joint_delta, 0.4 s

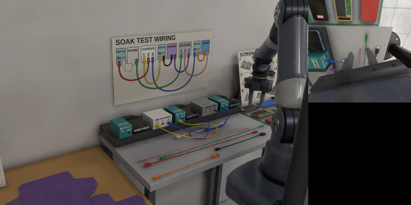R joints 39 35 85 0 59 33, 421 -288 112, 1 0 -100, -95 -30 -1, 40. Torso joints 524. Base. Camera -379 798 591, 78 -51 -35, -54 -84 1

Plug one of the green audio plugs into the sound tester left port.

R551523518495460637500 B500500500
